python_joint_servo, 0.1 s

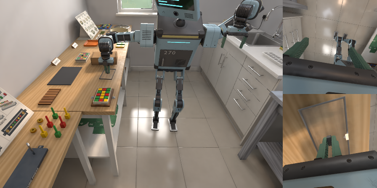R joints -40 64 71 122 -98 97 9, 264 -554 32, -2 -1 -100, 2 100 -1, 11. L joints 30 129 27 121 -43 90 -140, 332 320 299, 0 0 -100, 0 -100 0, 110. Torso joints 394. Base. Camera 1397 -212 675, -80 -5 -60, -6 100 1
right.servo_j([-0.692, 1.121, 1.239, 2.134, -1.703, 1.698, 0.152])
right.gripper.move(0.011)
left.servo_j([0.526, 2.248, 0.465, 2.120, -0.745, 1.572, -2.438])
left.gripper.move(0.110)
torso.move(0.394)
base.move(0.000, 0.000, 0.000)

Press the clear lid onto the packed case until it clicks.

right.servo_j([-0.662, 1.147, 1.311, 2.130, -1.651, 1.788, 0.167])
right.gripper.move(0.000)
